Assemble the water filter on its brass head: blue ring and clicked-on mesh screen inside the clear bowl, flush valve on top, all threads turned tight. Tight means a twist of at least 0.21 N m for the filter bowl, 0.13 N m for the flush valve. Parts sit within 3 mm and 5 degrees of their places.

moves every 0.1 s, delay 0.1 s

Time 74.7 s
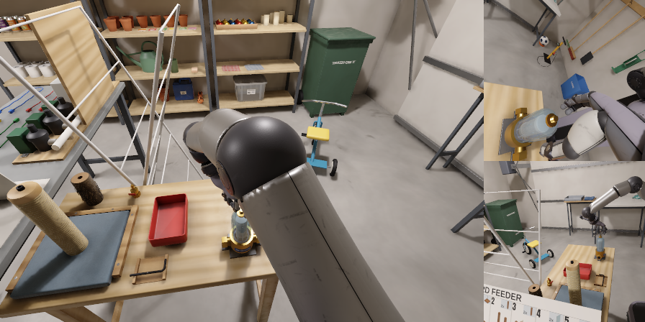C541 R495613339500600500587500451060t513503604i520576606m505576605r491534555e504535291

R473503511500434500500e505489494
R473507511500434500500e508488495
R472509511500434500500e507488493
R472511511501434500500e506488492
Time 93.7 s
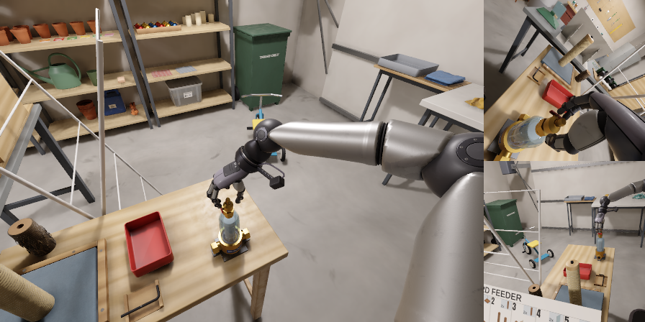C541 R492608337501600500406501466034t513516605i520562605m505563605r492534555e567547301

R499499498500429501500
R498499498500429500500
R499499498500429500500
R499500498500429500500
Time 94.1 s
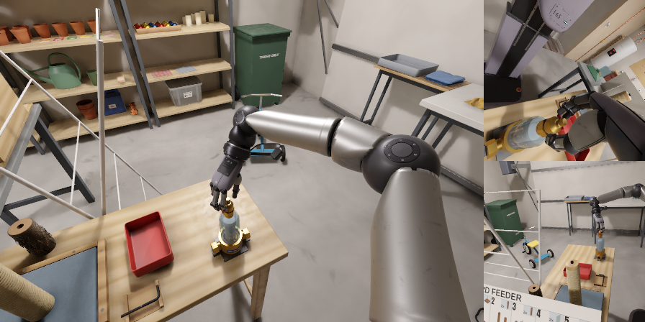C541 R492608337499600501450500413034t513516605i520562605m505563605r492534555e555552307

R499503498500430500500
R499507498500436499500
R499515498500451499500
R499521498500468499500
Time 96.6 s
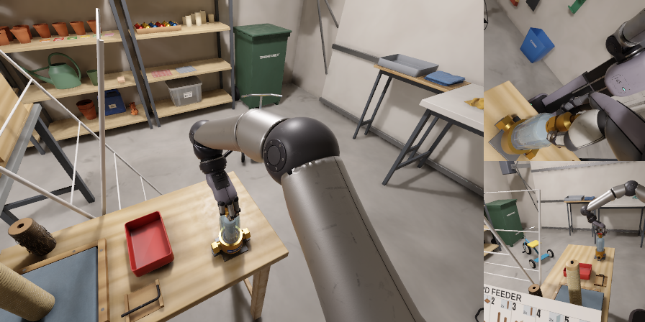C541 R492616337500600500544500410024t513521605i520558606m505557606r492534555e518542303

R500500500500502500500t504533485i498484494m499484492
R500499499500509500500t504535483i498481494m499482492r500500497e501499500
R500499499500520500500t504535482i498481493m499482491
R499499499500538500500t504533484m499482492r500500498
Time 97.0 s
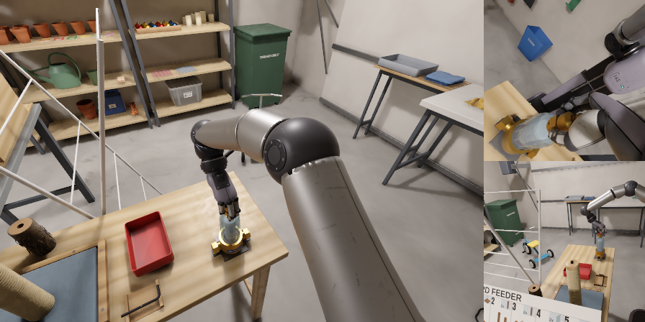C541 R492616337500600499539500408020t513524604i521557605m505557605r492534553e518542303

R499499499500554500500t503526489i497487496m500486494r500500498
R499499498500566500500t502520492i497491497m500488495r500500498
R499499499500572500500t501519493m501489495r500500498e534479493
R499499499500573500500t501518494i497492498m500490496r500500498
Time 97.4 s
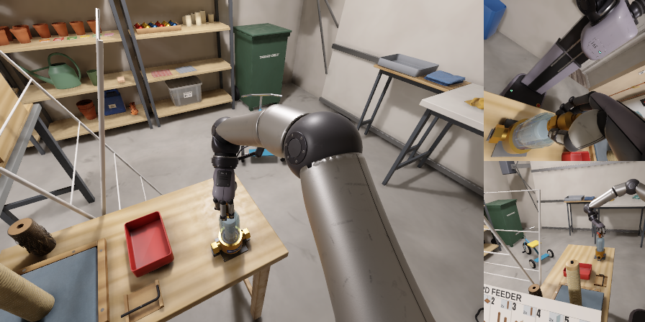C541 R492616337500600500471500404020t514524604i521556605m505556605r492534550e527539303

R498499500499574500500t501520493i498491497r500501498
R498499500499574500500t501523491i498489497m500488495r500501498
R498499500499574500500t501528488i497486495m500486494e525467472
R498499500500573500500t502532485i497484495m500484493r500501499
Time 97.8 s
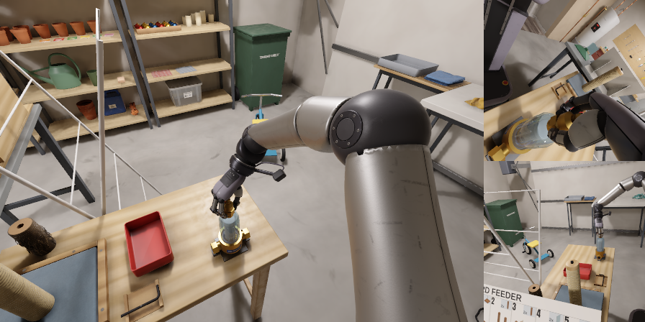C541 R491616337500600499410499457020t514524604i521556605m504556605r492535548e537529297

R498498500500573500500t502533484i497484494
R498498501500573500500m500484493e508473468
R499498501500574500500t501532485i497486495m500485494r500501499
R499499501500574499500t501531486i497487496m500486494
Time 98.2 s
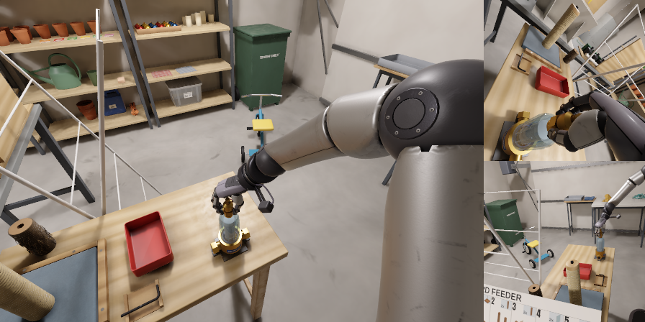C541 R491616337499600499404499527019t514523604i521555605m504555604r492536547e541522289

R499499501500574499500t500529487i497488496m500487494
R500499501500573499500t500527489i498489497m500488495e489493492
R500499502500573499500t500526489m501489495
R500499502500573499500t500525490i498490497
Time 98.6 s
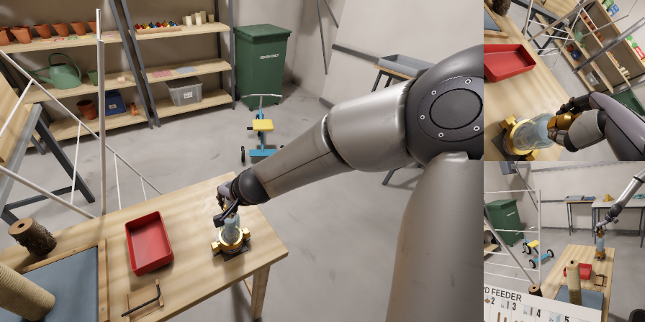C541 R492616337499600499456501590020t514523604i520555605m504555605r492536547e540517283

R500499501501573499500t499524491
R500499501501573499500t499523491i498491497m500490496
R500499501500573499500m499491496
R500499500500573499500t499523492
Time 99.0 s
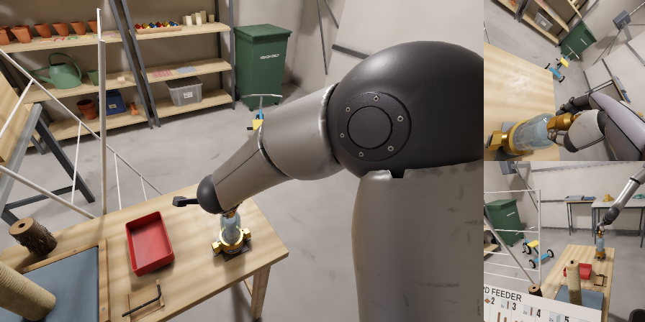C541 R492617337499600500536500593020t513522604i520555605m506555605r492536547e526517282

R500499500499573499500t500526490m499490496
R500499499499573499500t501528489i498490497m500489496
R500499499499573500500
R499499498500573500500m500488495e492536532
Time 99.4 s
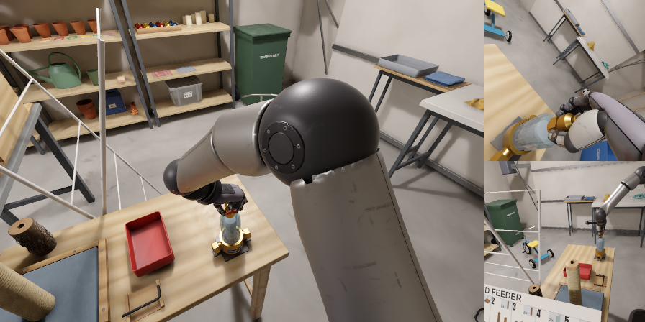C541 R493617337499600500593501536020t512522604i520554605m505555605r492536547e516525287

R499499498500573500500e506539537
R499499499500573500500e516539538
R499499499499573500500e526539536
R499499498499573500500t501525490m500488495e536538534
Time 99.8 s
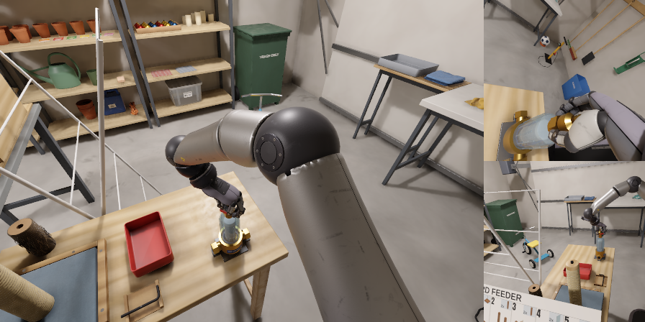C541 R492617337499600500585501447020t512523604i521555605m505556605r492536547e517539300

R499499498499573500500t501523491i498491497m500488495e547537531
R499499498499574500500e556533525
R499499499499574500500t501524491i498490497e563531519
R499499499500574500500t502525490e570529511
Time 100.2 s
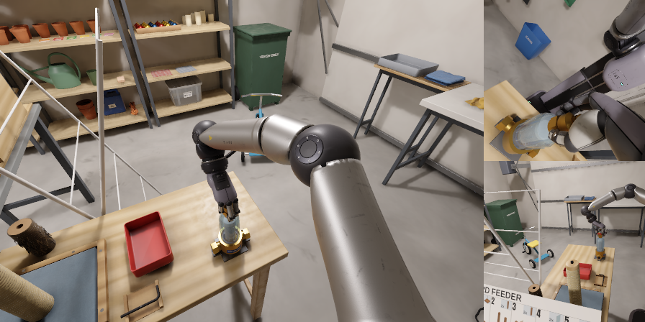C541 R492617336499600500518500402020t512523604i521555605m505556605r492536547e533550309

R498499499499574499500i498489496e573529503
R498499500499574500500t501520493i498492497m500490496e573522494
R498499500499574500500t500518494i498493498m500491497
R498499500500574500500t501521493i497491498m499489496
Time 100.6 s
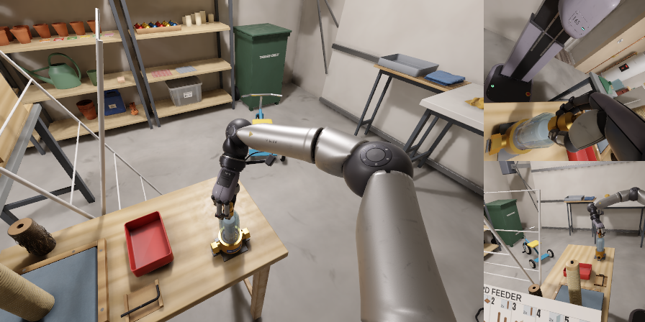C541 R492617337500600500449500414020t513523604i521556605m506557605r492536547e550557310

R498499500500574500500t502526490i497488497m499486495
R498499501500574500500t502530487i497485495m499484493
R498499501500573501500t502529487
R499499501500555502500t501528488i498486495m500486494
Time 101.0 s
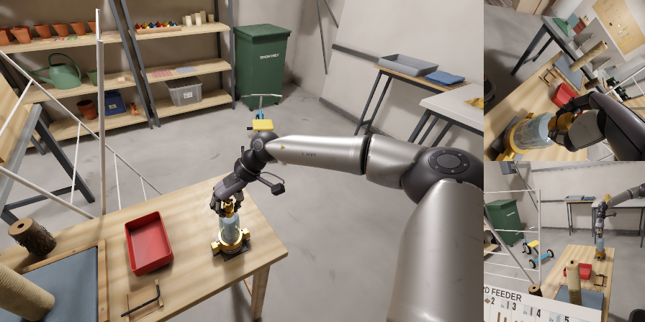C541 R492617337501600500402501480020t513524604i520556605m505556605r492536547e568553303

R499498501500533502500i498487495
hold
Rt501527489i498489496m500487495
hold
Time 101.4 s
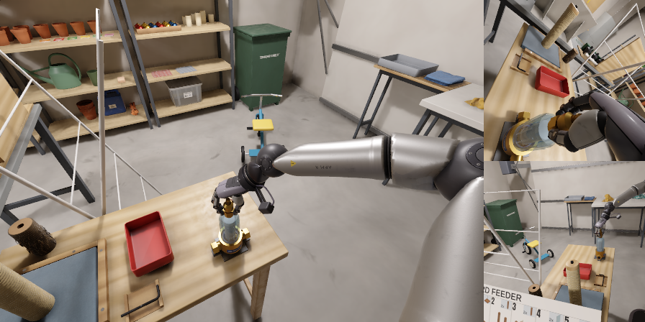C541 R492617336499600499402499519020t513523604i521555605m505556605r492536547e572545297

hold
Rt500516495i498493498m499492497
Rt500503500i500499500m500498500
Rt500499500i500501500m500501500
Rt500498500i500502500m500503500
Rt500498500i500504500m500504500
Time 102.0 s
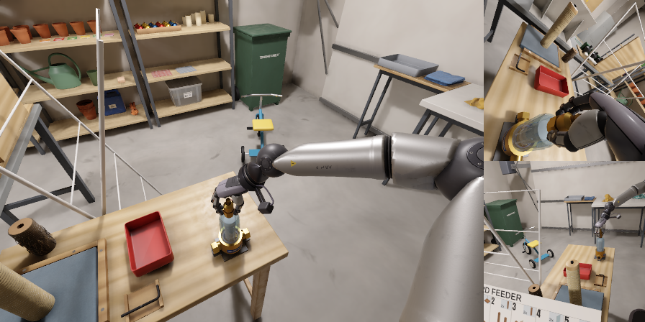C541 R492616337499600499402499519024t513521605i521556605m506557605r492536547e572545296

Rt500494499i500506500m500506500r500499501
Rt499494499i499506500m500503500r500499504
Rt499496500i499503500m500502500r500499505
Rt500499500r500500505
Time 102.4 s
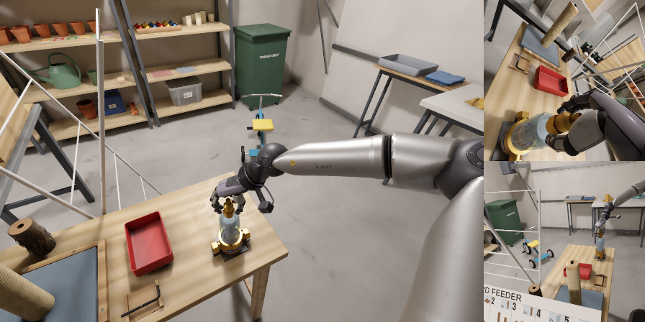C541 R492616337499600499402499519035t513515604i521563605m505562605r492535549e572545296

Rt500501500r500499504
R499498499500499499500r500499504
R499493499500496499500t500501500
R500485499501490500500r500499502
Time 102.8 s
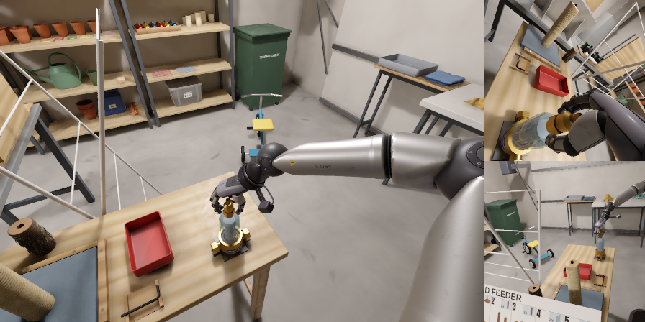C541 R492616337500600499402500518035t513516604i520563605m505563605r492534555e572545296

R500477499501479500500
R500475499500465500500
R500481499500449500500
R499489500500437500500
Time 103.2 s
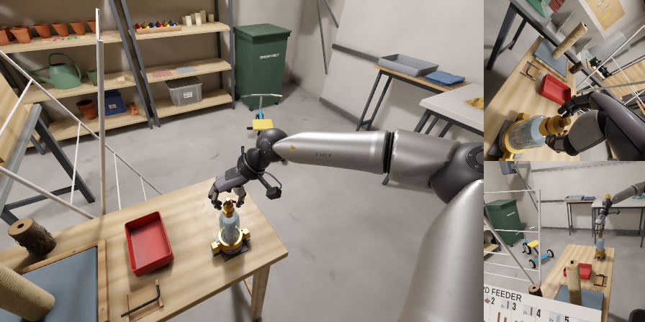C541 R492610337500600500400500493034t513516604i520563605m505563605r492534556e572547297

R499495500500430501500
R498498499500428501500
R498499498499427501500
R499500498500427500500
